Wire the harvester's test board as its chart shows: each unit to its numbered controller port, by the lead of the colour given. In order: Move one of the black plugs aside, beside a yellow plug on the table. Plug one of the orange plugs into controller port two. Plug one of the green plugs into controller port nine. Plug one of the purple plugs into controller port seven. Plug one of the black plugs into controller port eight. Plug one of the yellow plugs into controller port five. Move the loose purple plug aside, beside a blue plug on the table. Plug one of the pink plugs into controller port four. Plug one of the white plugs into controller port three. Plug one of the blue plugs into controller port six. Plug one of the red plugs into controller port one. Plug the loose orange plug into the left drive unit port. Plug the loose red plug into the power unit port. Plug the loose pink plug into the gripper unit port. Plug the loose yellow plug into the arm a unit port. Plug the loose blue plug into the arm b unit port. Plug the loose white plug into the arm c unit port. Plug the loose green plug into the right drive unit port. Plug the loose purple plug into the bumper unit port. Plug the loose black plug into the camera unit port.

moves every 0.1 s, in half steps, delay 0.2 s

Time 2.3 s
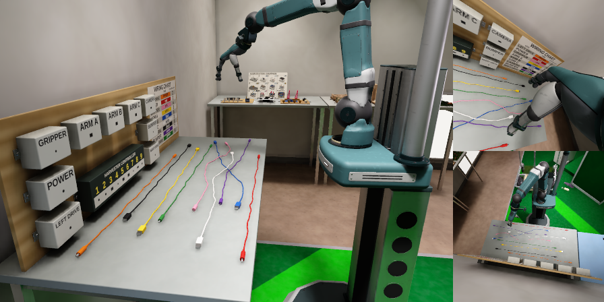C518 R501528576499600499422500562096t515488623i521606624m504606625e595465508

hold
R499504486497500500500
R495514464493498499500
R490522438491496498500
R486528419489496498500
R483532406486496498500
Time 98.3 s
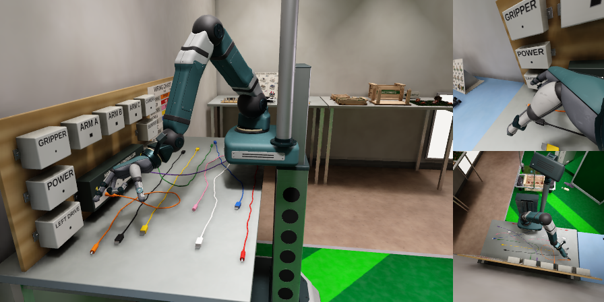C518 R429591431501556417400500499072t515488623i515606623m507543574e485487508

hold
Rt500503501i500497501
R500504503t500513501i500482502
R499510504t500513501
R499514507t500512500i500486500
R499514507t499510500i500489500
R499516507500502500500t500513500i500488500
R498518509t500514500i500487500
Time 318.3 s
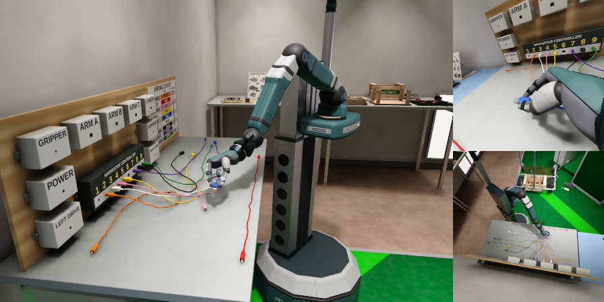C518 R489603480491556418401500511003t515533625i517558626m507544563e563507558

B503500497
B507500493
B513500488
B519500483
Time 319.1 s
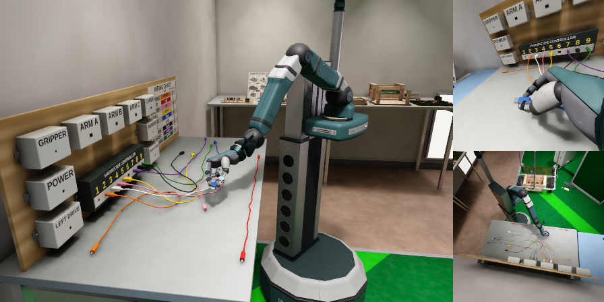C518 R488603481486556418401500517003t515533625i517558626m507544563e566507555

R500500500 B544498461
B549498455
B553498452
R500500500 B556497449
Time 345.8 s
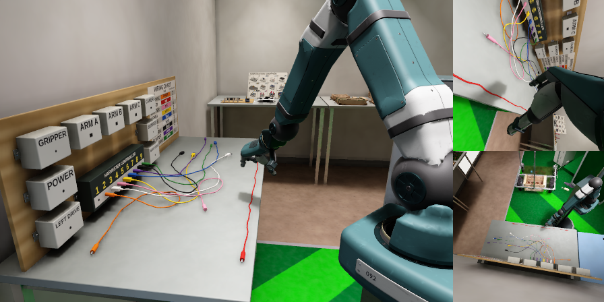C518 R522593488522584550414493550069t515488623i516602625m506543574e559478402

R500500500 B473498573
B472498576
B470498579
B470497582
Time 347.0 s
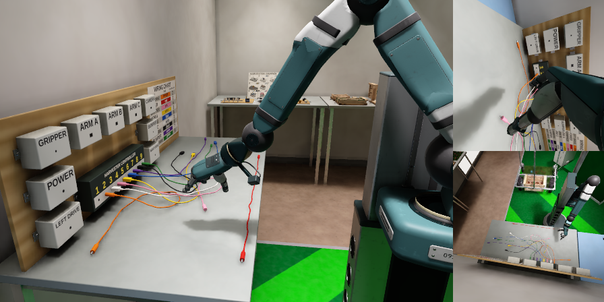C518 R482593447485584553402493484069t515488623i516602625m506543574e565478405

B480498554
B482499547
R500500500 B485499539
B488499531
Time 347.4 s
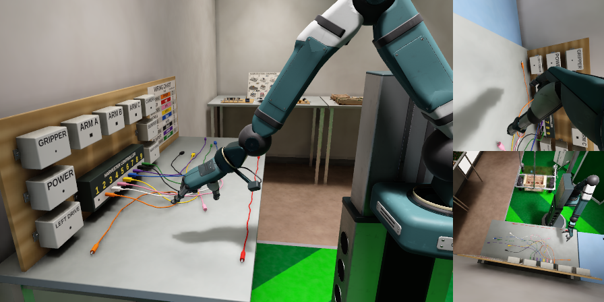C518 R477593433476584549406493467069t515488623i516602625m506543574e566478406

R500500500 B492499522
B496499513
R500500500 B497499505
B493499496
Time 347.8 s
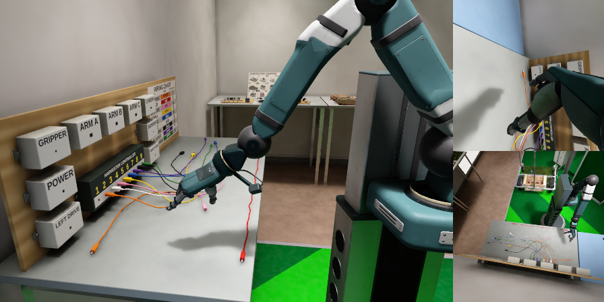C518 R476593426472584547409493459069t515488623i516602625m506543574e567478408

B484499485
B474500472
R500500506 B464501460
B456501451
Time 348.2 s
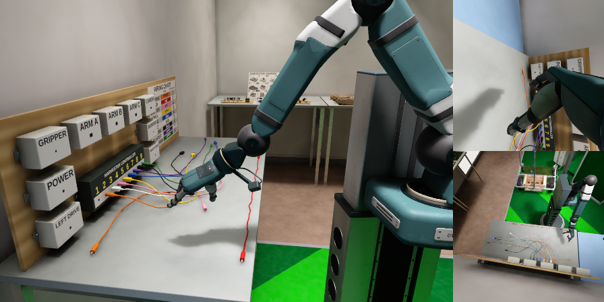C518 R476593433473584548408493460069t515488623i516602625m506543574e567478411

B448502445
R500500500500500500500 B441503438
R500500503 B436504433
B433505430
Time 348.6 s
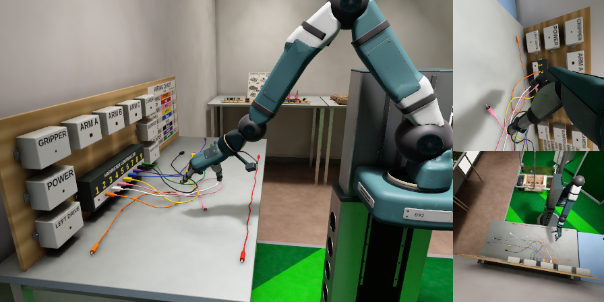C518 R480593472480584551404493473069t515488623i516602625m506543574e567478435

B431505429
B431505431
B433505433
B435505436
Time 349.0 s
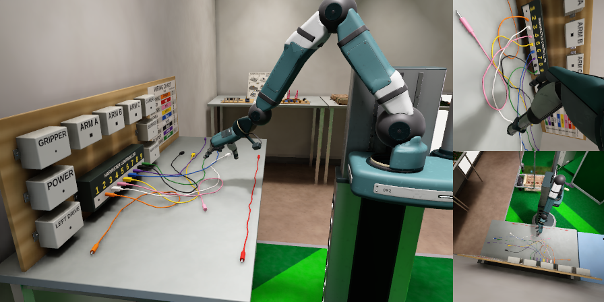C518 R494593526491584554400493493069t515488623i516602625m506543574e572478472

R501498498 B439505441
B445504448
B452503456
B461503465
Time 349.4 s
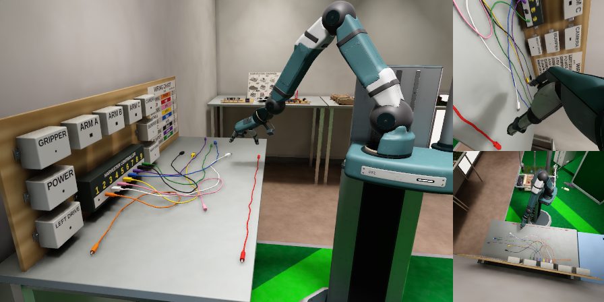C518 R519593574501584555401493512069t515488623i516602625m506543574e585478507

R500500497 B470502473
B480502484
R497500497 B490502493
hold
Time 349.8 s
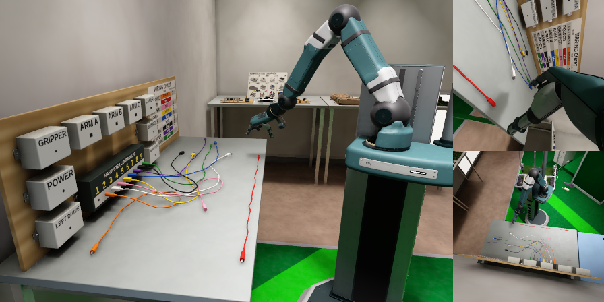C518 R536593598507584554403493522069t515488623i516602625m506543574e596478527

hold
hold
hold
hold
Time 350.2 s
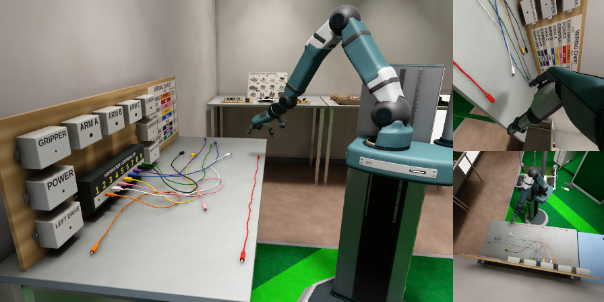C518 R536593599507584554403493523069t515488623i516602625m506543574e598478529

hold
B500500500
hold
hold
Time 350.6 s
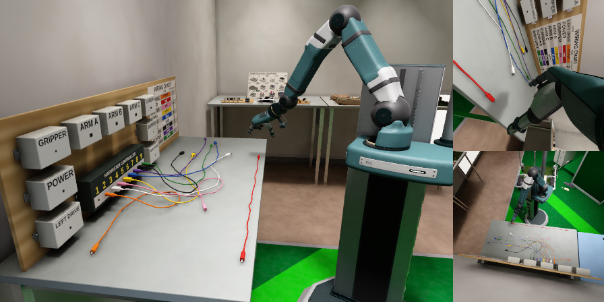C518 R537593600507584554403493523069t515488623i516602625m506543574e598478529

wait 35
R500504500t500514502i500491501
R500510500t500517500i500487501
R500514500t500516496
R500516500t500512490
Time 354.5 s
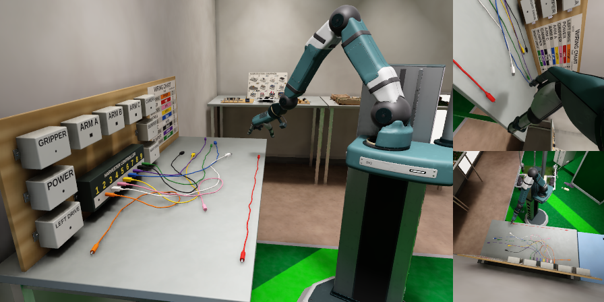C518 R537594600507584554403493523061t515494624i515597626m506543574e598478530

R502518501t501512484i500494490
R502518501t501510487i500490484
R500520500t501511491i501490483
R500522500t501511496i501491489
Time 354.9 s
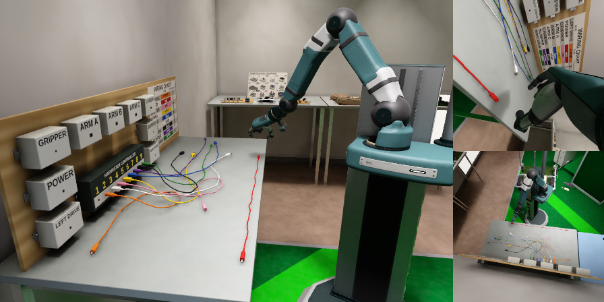C518 R537597600507584554403493523036t516513612i516585622m506543574e596480531

R500526500t500507499i501490496
R502526501i501491499
R502528501t500499500i501495500
R502528501t500499500i500498500
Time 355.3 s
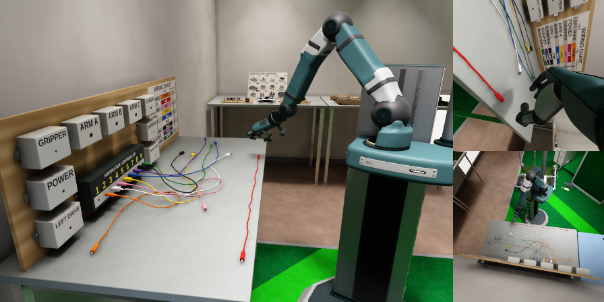C518 R537603600507584554403493523018t517524607i517571608m506543574e593483535

R500528500i500499500
R500526500
R500526500t500503499i501495499m500500498
R502524501t500501500i500499500m500500499
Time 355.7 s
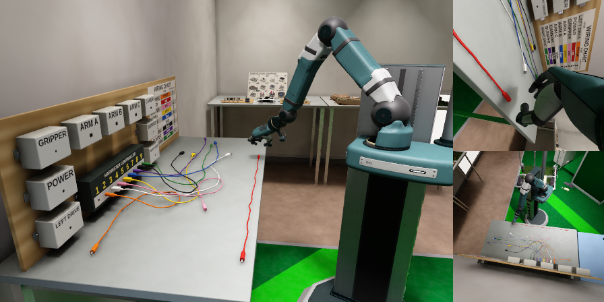C518 R537609600507584554403493523018t517523607i517568608m506543574e591486537

R502522501t500504499i500496499m500500498
R500520500t500501500i499502500m500500501
R500518500
R500514500
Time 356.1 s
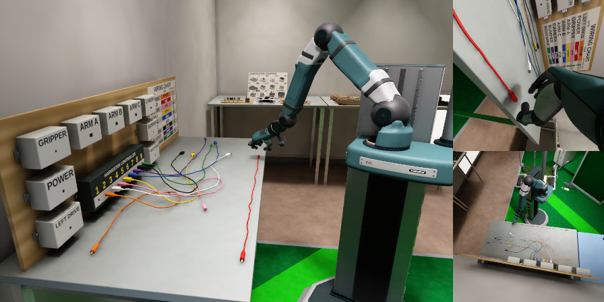C518 R537614600507584554403493523014t517526606i518565607m506543573e588490540

R502514501i500501501
R500512500
R500506500
hold
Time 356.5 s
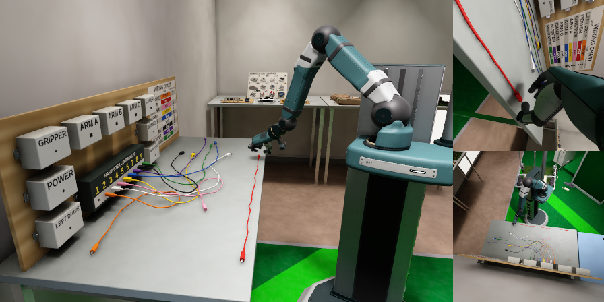C518 R537617601507584554403493523015t517526606i517568608m506543574e587492542

R500500500
hold
R499502502
R495518506
R491534511
R492534509
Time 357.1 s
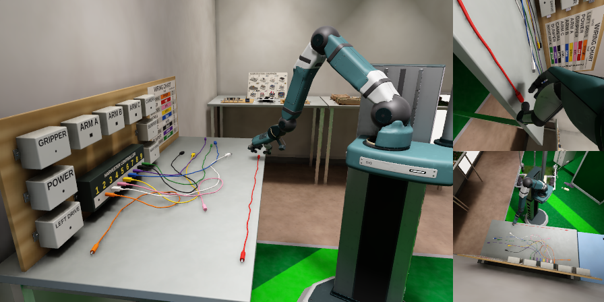C518 R537618601507584555403493523015t517526606i517568608m506543574e586493542

R497524503
R501512498
hold
Rt502504501i501495500
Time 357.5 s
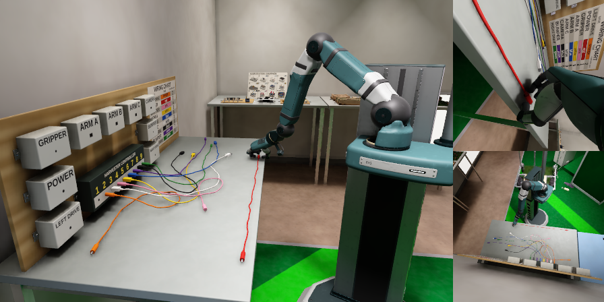C518 R536624602507584555403493523014t516526606i517568608m506543574e584498545

hold
Ri501495500
Ri500495500
Rt501503501i500495500
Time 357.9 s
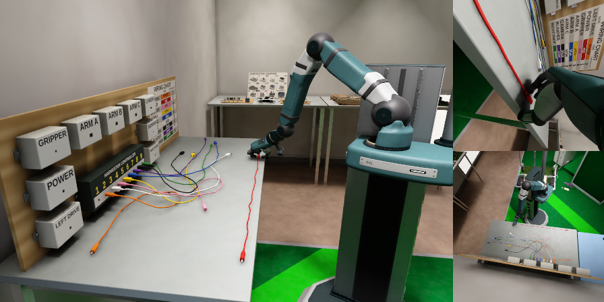C518 R536624602507584554403493523010t516528606i518564608m506543574e584498546

Rt501503500i500495500
Rt501503500i500495500
Rt502503500i501495500
Rt501503500i501495500
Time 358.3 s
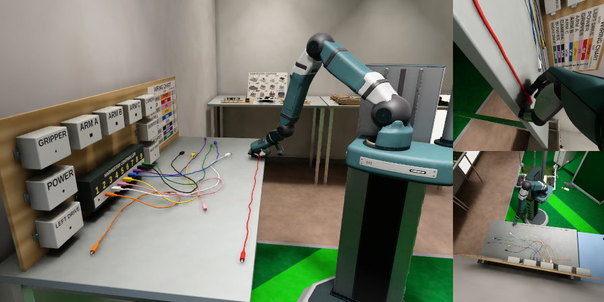C518 R536624602507584555403493523005t516531606i518559608m506543574e584498545

Rt501499500i500499500
R503506500500500500500t500501499i500498498m500500499
Rt501503498i501496497m500500497
Rt501505498i501495497
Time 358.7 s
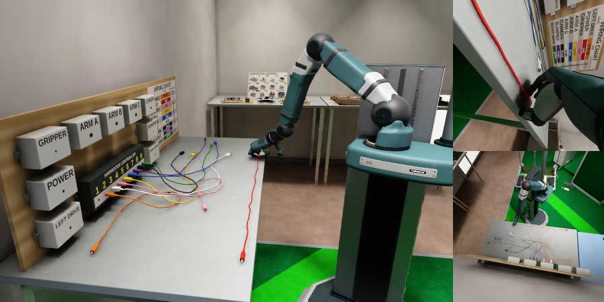C518 R536624602507583555403493523002t517533606i519557608m506543574e583498545

Rm500500497
Ri501494498m500500497
Rm500500497
R500504500
Rm500500497
hold
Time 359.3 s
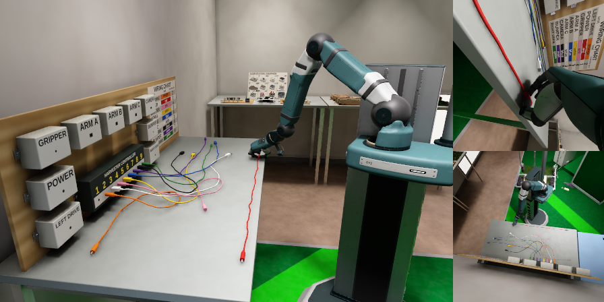C518 R536624602507583555403493523001t517534606i519557608m507543569e583498546

hold
R501496498t501504498i501494497m500500497
R501482498
R498460499t501503498
R494446495500496497500t500501499i500496498m500501499
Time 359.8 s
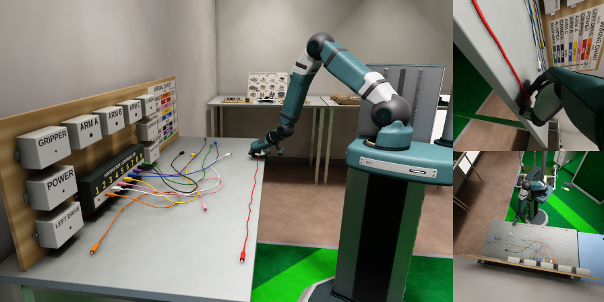C518 R536623602507584555403493523001t518534606i519557608m507544565e584498545

R469446484501488493500i500497498m500501500
R444456470505478488500m500501502
R429468463506472484500
R425478459506470484500m500500502
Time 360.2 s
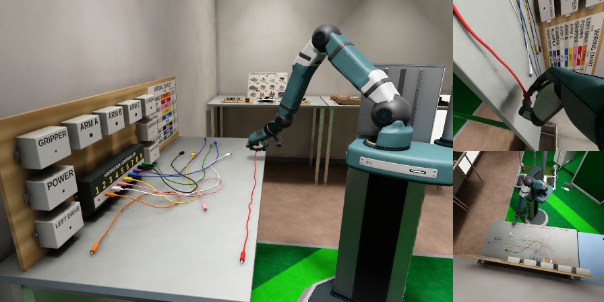C518 R531613600507583556402496517002t518534606i518557608m507544564e586491540

R422482456506468484500
R422482456507468482500t499501499
R420482455506468484500
R422482453507468485500i501496498
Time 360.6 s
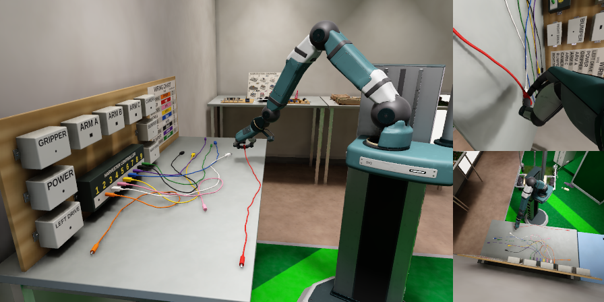C518 R515608592503579561401509494002t518534606i518557608m507544566e583489533

R424482450507468485500t500502499
R432484444507468485500i501495498m500500499
R450488430509468487500t500503498i501495497m500500498
R467492419508468488500t500504498i501494497
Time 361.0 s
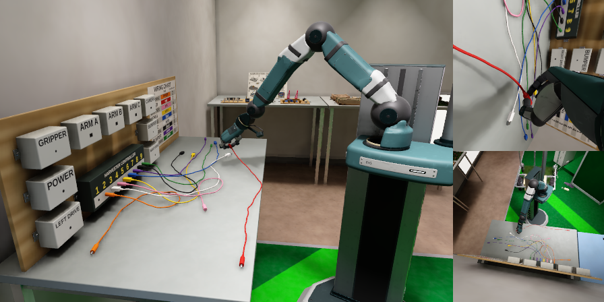C518 R499604582498575566406521472001t518534606i519557608m507544566e577491528

R478492412508468488500t500503498i501495497m500501498
R482494411508468488500t500501499i501496498
R485496410508468488500i500497498m500500501
R487494412509468487500m500499502
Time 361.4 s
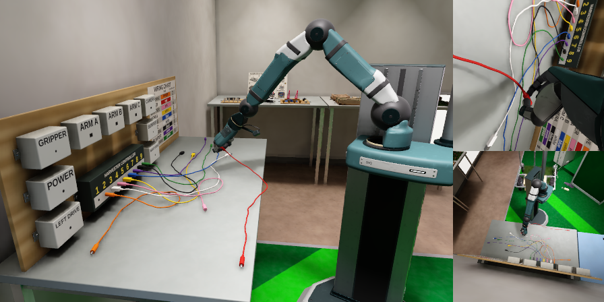C518 R492602565489572569418533453002t518534606i519556608m507545564e575489521

R485494413508468488500
R485496413508468488500m500500502
R485496413508466488500
R485494413509466489500
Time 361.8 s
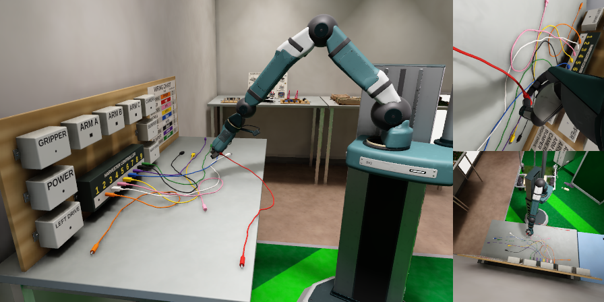C518 R489600547478569569435543437001t518534606i518557608m507544565e575487513

R485494413509466489500
R487494414508468491500
R487494414508468491500
R487496417508468491500t499501499
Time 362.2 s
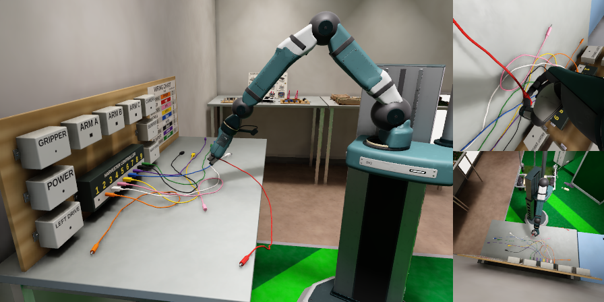C518 R485599529466566567456552427002t518534606i518557608m507545566e574486506

R488496426508470491500
R491496437507476492500i501496498
R494498461503486497500
hold
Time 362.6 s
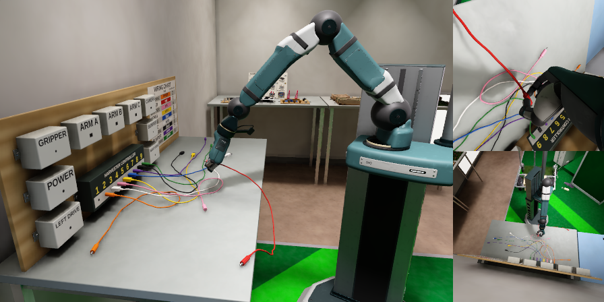C518 R482598513456565562477559422002t517534606i518557608m507545566e573485499

hold
hold
hold
hold
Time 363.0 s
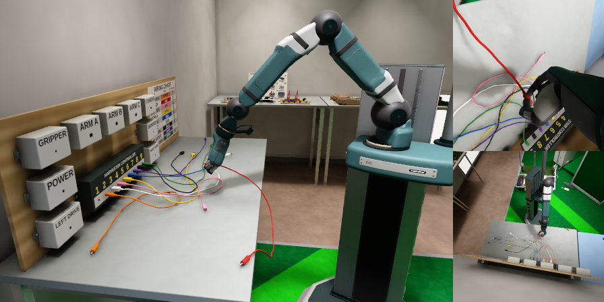C518 R481598510454564561481560422002t517534606i519557608m507545566e573486497

hold
B506500500
B516500498
B527500496
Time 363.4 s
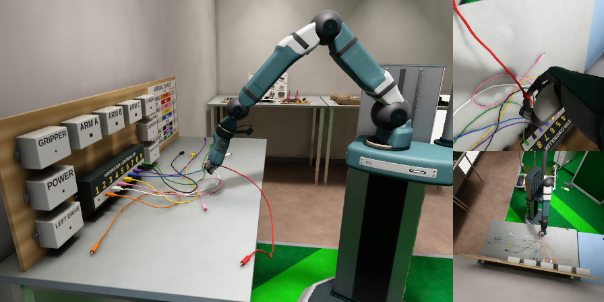C518 R481598509454565561481560422002t517534606i519557608m507545566e573486497

B538500495
B547500494
B555500493
B561499492
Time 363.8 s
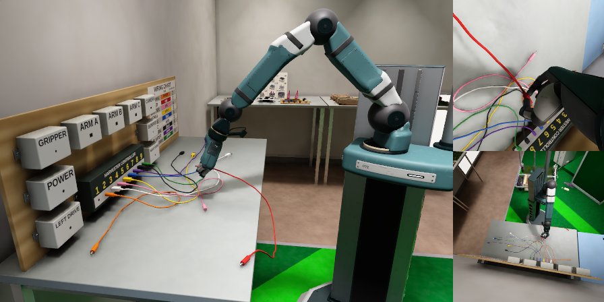C518 R474598500454565561480559422002t517534606i519557608m507545566e567486489

B565499491
B567499492
B567499493
B565500493
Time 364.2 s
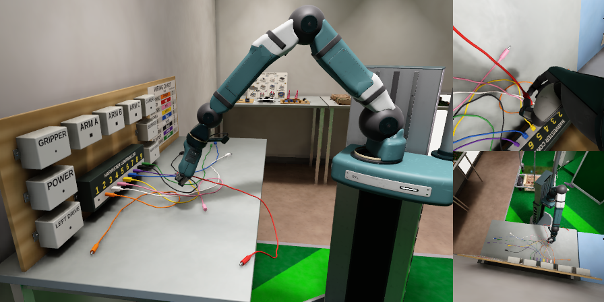C518 R458598483456564562478560423002t517534606i519557608m507545566e552486470

B561500494
B555500493
B547500494
B538500495
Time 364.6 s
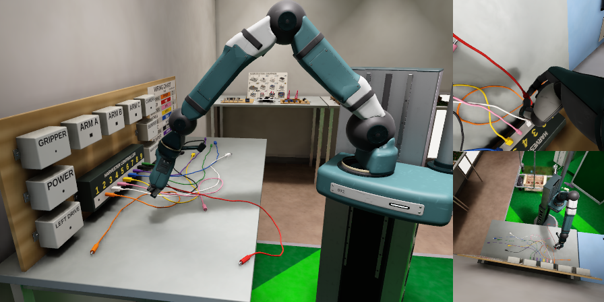C518 R442598464457564563476560423002t517534606i519557608m507545566e535486449

B528500496
B517500498
hold
hold
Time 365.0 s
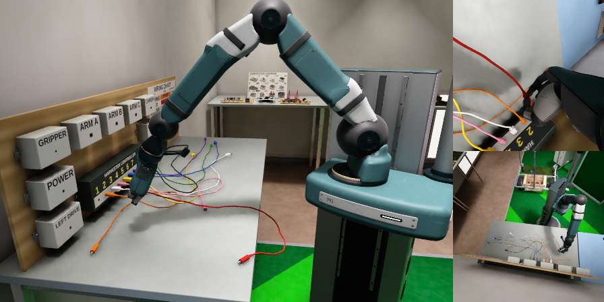C518 R433598454458564564475560424002t517534606i519557608m507545566e524486437

B500500500
hold
hold
hold
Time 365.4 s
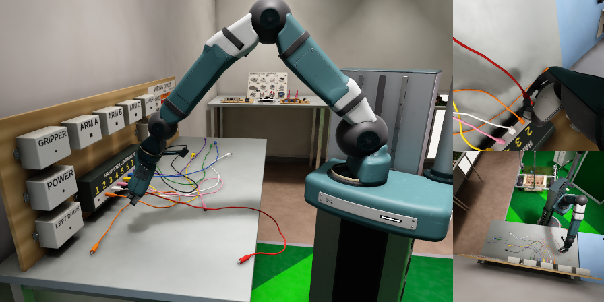C518 R433598454458564564475560424002t517534606i519557608m507545566e523486435

hold
hold
hold
hold
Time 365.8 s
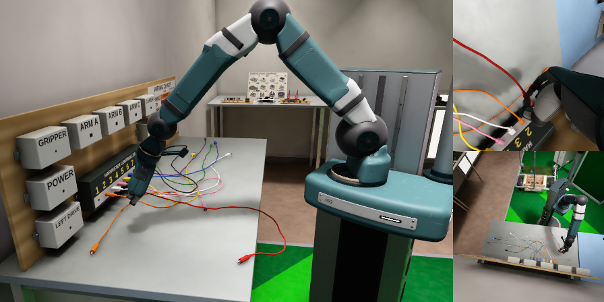C518 R432598454458564564475560424002t517534606i519557608m507545566e523486435

hold
R479512509501498493500
R454524516500498484500
R432534523500498479500
R424538524500496479500
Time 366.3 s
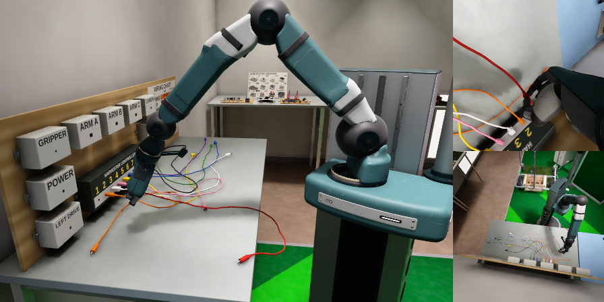C518 R431599454459565564477560424002t517534606i519557608m507545566e521487436

R430534519500498484500t500502499i501495497m500500499
R444526513t500503499m500500498
R468512507i501494497m500500497
Rt500504498
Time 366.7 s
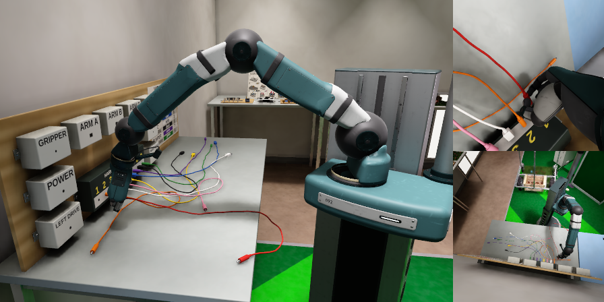C518 R417607459468571563487563423002t517534606i519557608m507545566e508503438

Rt500503498
Rt500501499i501496498
R498500499m500500501
R493500499502498501500t500504497i501494496m500500502
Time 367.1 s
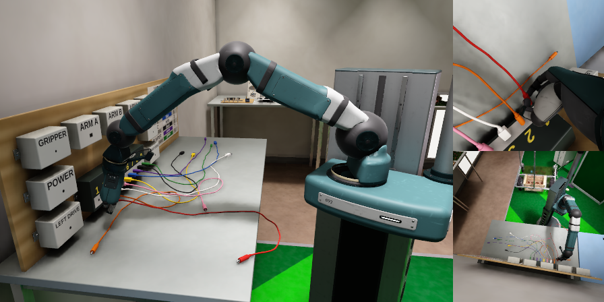C518 R412608460468571563487563423001t517534606i519556608m507545563e505508439

R490500499t500507496i501492495m500500501
R487502499502498501500i501491495m500500499
R487502499502498501500t500508497i501490495
R490500499502498501500t501508496
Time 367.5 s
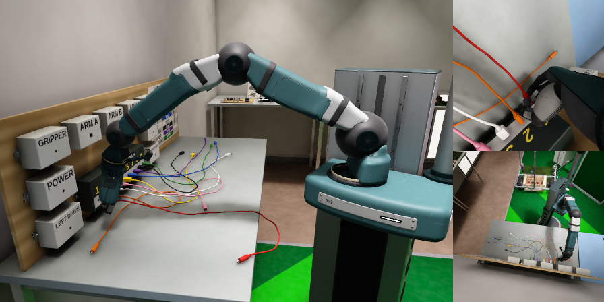C518 R411608460467570563488563423001t517534606i519556608m507545565e505509439

hold
hold
hold
hold
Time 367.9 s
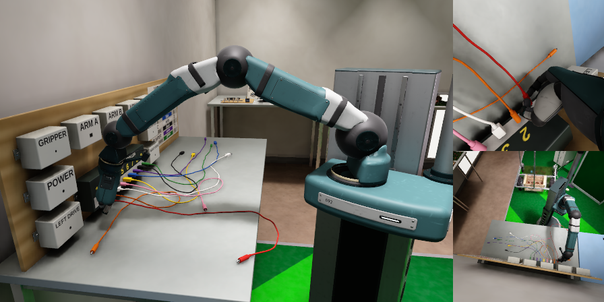C518 R409608460466570563488563424001t517534607i518556609m507545563e504510439

R496500502500500506500
R490500502501502508500
R489498504
R489498501
